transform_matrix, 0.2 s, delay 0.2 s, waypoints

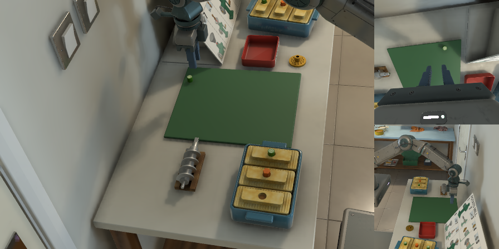R 692 -122 119, -1 0 -100, 5 -100 0, 25. Base. Camera 245 924 1047, 30 -63 -72, -94 -31 -13
matrix: 0.999 0.050 -0.007 0.692 0.050 -0.999 0.003 -0.122 -0.006 -0.003 -1.000 0.119; gripper: 0.025
base: 0.000 0.000 0.000

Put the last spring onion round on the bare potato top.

matrix: 0.999 0.050 -0.001 0.719 0.050 -0.999 0.002 -0.147 -0.001 -0.002 -1.000 0.085
